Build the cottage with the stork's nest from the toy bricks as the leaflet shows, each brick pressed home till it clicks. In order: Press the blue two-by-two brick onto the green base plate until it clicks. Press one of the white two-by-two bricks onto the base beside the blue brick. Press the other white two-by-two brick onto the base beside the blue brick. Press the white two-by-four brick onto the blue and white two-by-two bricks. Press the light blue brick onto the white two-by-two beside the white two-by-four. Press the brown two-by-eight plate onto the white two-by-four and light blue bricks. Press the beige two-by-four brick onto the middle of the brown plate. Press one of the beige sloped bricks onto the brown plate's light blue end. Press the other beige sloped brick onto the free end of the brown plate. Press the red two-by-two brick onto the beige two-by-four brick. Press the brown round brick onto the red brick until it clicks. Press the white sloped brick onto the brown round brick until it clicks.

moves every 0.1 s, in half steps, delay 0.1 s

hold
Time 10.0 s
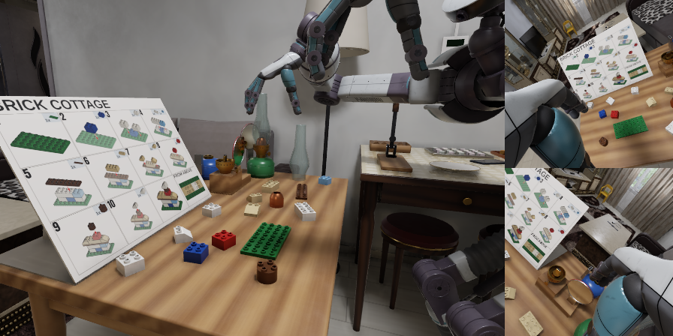C513 R515505476500600500400500508119t521486652i530630654m506630655e581487577 L540489360500600499600499492119t522514652i530370654m506370654e611494271

hold
Li501500500m501500500
Li503500500m502500500
Lm503500500
Li503500500
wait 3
L498500502i500501500
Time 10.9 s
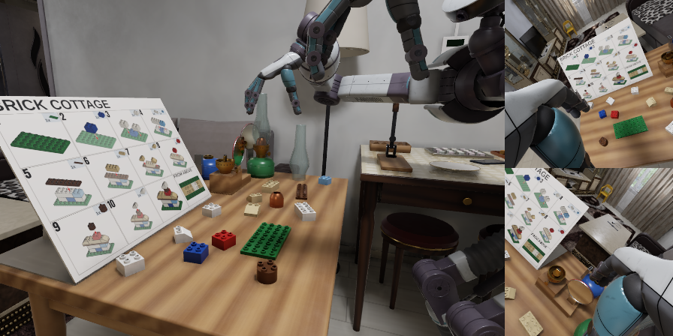C513 R515505476500600500400500508119t521486652i530630654m506630655e581487577 L540489360500600500600499492119t522514652i534371654m509370654e611494271

L481502504t500497501i500506501m500504500
L461504508t500493501i500510501m500507500
L441514510t500490501i500511500m500510500
L428526513500502500500t500489501i500511500m500511500
L419542508t500490500i500510500m500511500
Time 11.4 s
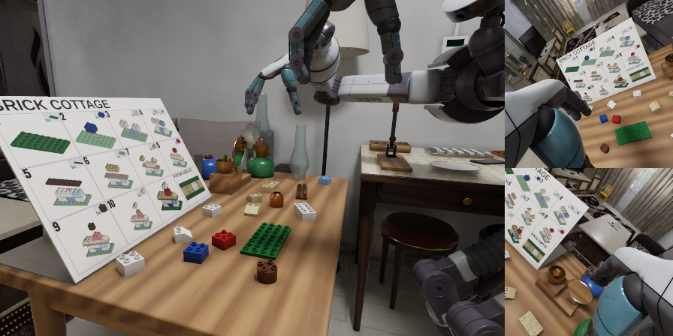C513 R515505476500600500400500508119t521486652i530630654m506630655e581487577 L529491362501600500600499491101t522504653i534384654m509380654e602499275

L417556506t500489500i500510500m500511500
L419566504500502502500t500489500i500511500m500511500
L421572506t500489500i500511500m500511500
L425576508500502502500t500489500i500511500m500511500
L426578513t500490500i500511500m500511500e484534515
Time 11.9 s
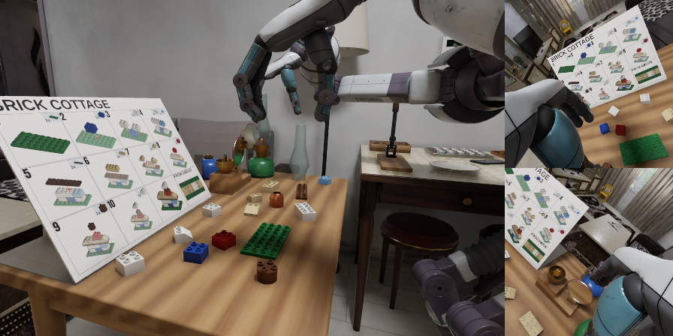C513 R515505476500600500400500508119t521486652i530630654m506630655e581487577 L509508364501600500599499489068t522487653i534401655m509397654e595508280

L429580509t500491500i500505500m500511500
L429578503500502502500t500492500i500504500m500505500
L430580497t500498500m500504500
L428580493502502502500t500497500
L429582489i500502500m500502500
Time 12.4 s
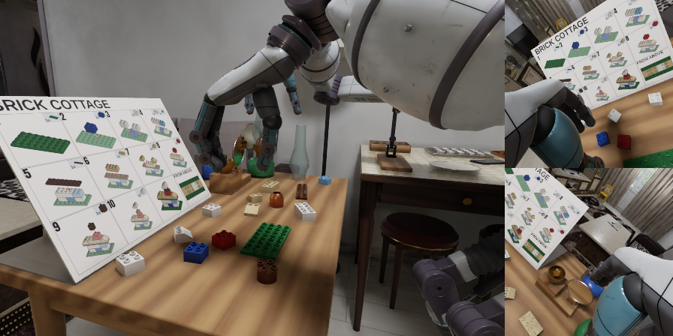C513 R515505476500600500400500508119t521486652i530630654m506630655e581487577 L491528364502600500599498488050t522478653i534408655m509408654e590517285

L431578487500502504500t500490498i500505499m500505499
L439572490t500499500i500499500m501500500
L450560495i500498500m500499500
L468548497e497514508
L484536498
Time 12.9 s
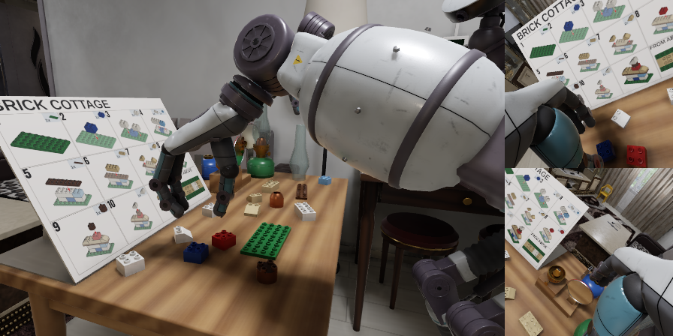C513 R515505476500600500400500508119t521486652i530630654m506630655e581487577 L477545362501600500599499487047t522475653i534408654m509408654e588524290

L494518499
hold
hold
hold
L500518500502512500500t500498500i500501500m500501500
L502536500502522500500t500494500i500505500m500505500
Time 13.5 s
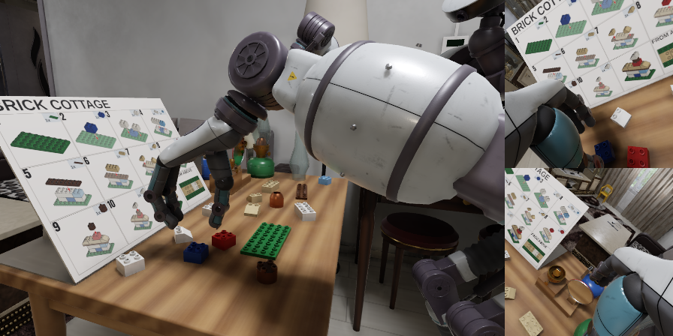C513 R515505476500600500400500508119t521486652i530630654m506630655e581487577 L476548362500600500599500486047t522476653i534408654m509408654e589525289

L502554500500520500500
L500556500500510500500t500495500i500505500m500505500
L500544500t500496500i500505500m500505500
L500526500t500496500i500505500m500505500
L500512500t500496500i500505500m500505500
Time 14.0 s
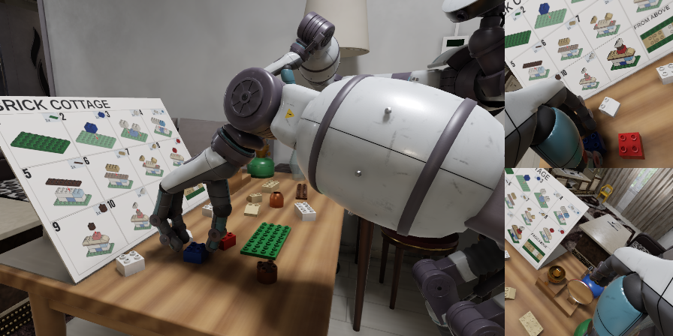C513 R515505476500600500400500508119t521486652i530630654m506630655e581487577 L476560362500600500597500475033t522469653i534415655m509415654e592528289

Lt499495500i500505500m500505500
Lt500499500i500501500m501500500
Lt501486496i499505498m500505497
Lt503473491i498511496m499511495
Lt504465486i498517494m499516493
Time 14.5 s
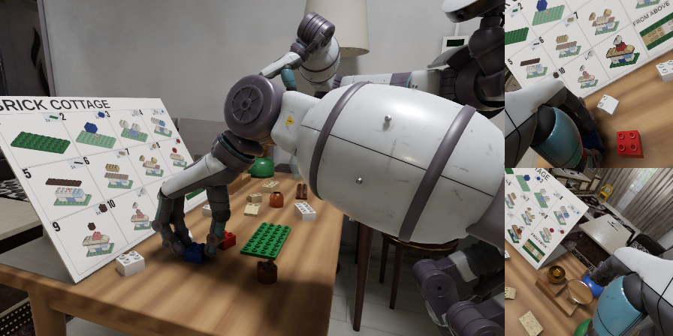C513 R515505476500600500400500508119t521486652i530630654m506630655e581487577 L476561363500600500597500475027t522466653i534418654m509418654e592528289

Lt503467488i498517495m499516494
Lt503467488i498518495m499517494
hold
hold
L502480500
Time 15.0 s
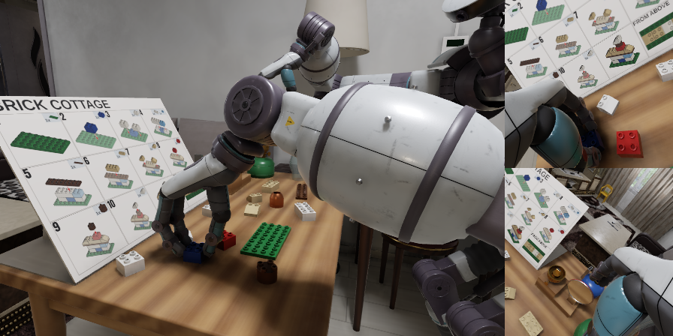C513 R515505476500600500400500508119t521486652i530630654m506630655e581487577 L476561363500600500597500475025t522464653i534419654m509419654e592528289

L508462505
L522448516500502500500
L543450529500504500500
L564462543500506500500e514480483
L581478550500508500500
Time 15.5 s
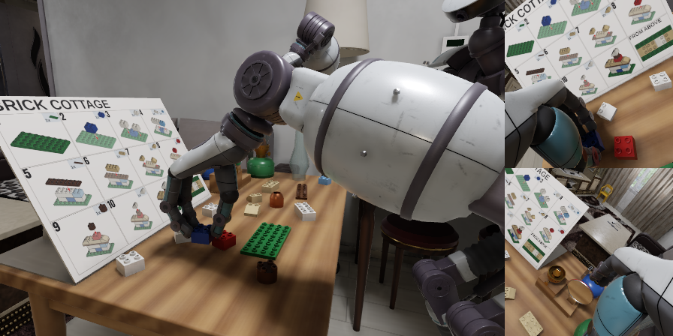C513 R515505476500600500400500508119t521486652i530630654m506630655e581487577 L482550367499600500596501474025t522464653i534419654m509419654e593525287

L593490552500508500500
L596496544500508498500
L587502535502508498500
L572508523502508498500
L547518515
